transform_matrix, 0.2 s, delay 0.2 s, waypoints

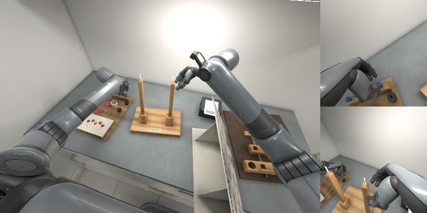R 610 86 286, -25 54 -80, 97 19 -18, 36, tips 17 20 123, 26 73 125, 6 73 125, -15 73 121. L 667 432 94, 0 0 -100, -99 -16 -1, 30, tips 17 -24 123, 26 -70 125, 6 -70 124, -13 -40 67. Base. Head 17 49. Camera 125 23 685, 63 20 -75, 30 -95 0
right matrix: -0.058 0.965 -0.255 0.610 0.820 0.191 0.539 0.086 0.569 -0.178 -0.803 0.286; gripper: 0.036; thumb: 0.017 0.020 0.123; index: 0.026 0.073 0.125; middle: 0.006 0.073 0.125; ring: -0.015 0.073 0.121
left matrix: 0.157 -0.988 0.005 0.667 -0.988 -0.157 0.002 0.432 -0.002 -0.005 -1.000 0.094; gripper: 0.030; thumb: 0.017 -0.024 0.123; index: 0.026 -0.070 0.125; middle: 0.006 -0.070 0.124; ring: -0.013 -0.040 0.067
base: 0.000 0.000 0.000
head: 0.304 0.854

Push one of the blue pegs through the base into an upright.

right matrix: -0.061 0.966 -0.251 0.610 0.821 0.192 0.538 0.086 0.568 -0.174 -0.805 0.286
left matrix: 0.158 -0.987 0.002 0.670 -0.987 -0.158 0.010 0.429 -0.010 -0.004 -1.000 0.074; thumb: 0.016 -0.024 0.124; index: 0.025 -0.070 0.125
head: 0.306 0.853
